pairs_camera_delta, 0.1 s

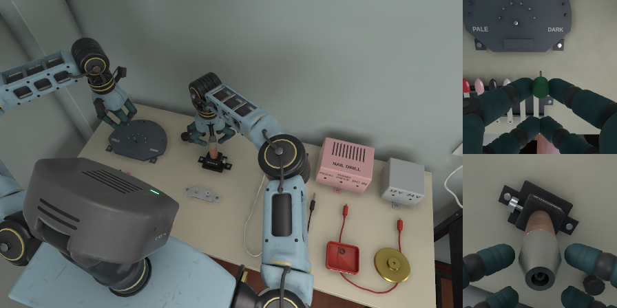R -60 -41 993, 2 56 83, -99 14 -8, 32, tips 19 -24 109, 19 24 109, -19 23 109, -19 -24 109. L -310 -92 897, 2 55 83, 95 24 -18, 8, tips 18 12 130, 19 -12 131, -19 -6 130, -19 6 130. Base. Camera 901, -2 -56 -83

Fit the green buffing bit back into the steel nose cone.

R: position x=-11 y=+5 z=-2 rotation rx=-0.8 ry=-20.4 rz=-30.3 thumb thumb_x=+0 thumb_y=+0 thumb_z=+0 index index_x=+0 index_y=+0 index_z=+0 middle middle_x=+0 middle_y=+0 middle_z=-1 ring ring_x=+0 ring_y=+0 ring_z=+0 | L: position x=+0 y=+0 z=+0 rotation rx=+0.0 ry=-0.1 rz=+0.0 grip=-8 thumb thumb_x=+0 thumb_y=-7 thumb_z=-3 index index_x=+1 index_y=+13 index_z=-6 middle middle_x=+0 middle_y=+12 middle_z=-6 ring ring_x=+0 ring_y=-12 ring_z=-6 | base forward=+0 left=+0 turn_left=+0.0
